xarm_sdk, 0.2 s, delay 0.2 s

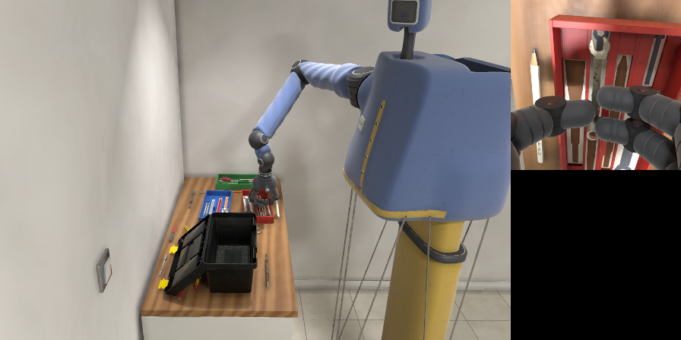R 388 -586 67, -1 -21 -98, 100 -6 1, 0, tips 0 -12 159, 15 10 160, -15 10 160. Base. Camera 718 1294 1061, -14 -91 -39, -99 15 1
arm.set_servo_cartesian([387.5, -586.4, 66.9, 179.7, 12.1, 86.8])
arm.set_gripper_position(0)
arm.move_thumb(0.0, -12.3, 158.7)
arm.move_index(15.2, 10.0, 160.2)
arm.move_middle(-15.2, 10.1, 160.1)
base.move(0.0, 0.0, 0.0)

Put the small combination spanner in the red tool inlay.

arm.set_servo_cartesian([389.1, -586.5, 60.5, 179.7, 18.9, 86.7])
arm.move_thumb(0.0, -9.2, 157.4)
arm.move_index(15.2, 6.1, 158.1)
arm.move_middle(-15.2, 6.9, 158.4)
base.move(0.0, 0.1, 0.0)
